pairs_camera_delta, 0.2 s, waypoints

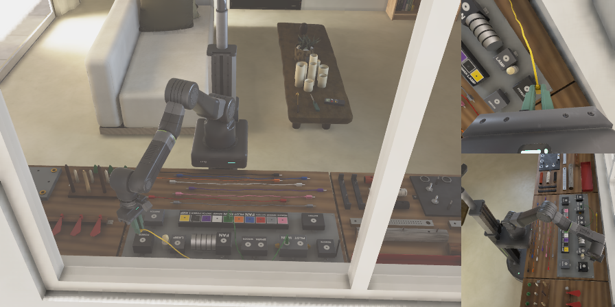R -330 271 1637, 11 82 56, -50 53 -68, 10. Base. Camera 1422, 0 -78 -63

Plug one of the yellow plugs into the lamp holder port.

position x=+15 y=-13 z=+2 rotation rx=-3.1 ry=+9.0 rz=+1.5 grip=-10 | base forward=+0 left=+0 turn_left=+0.0
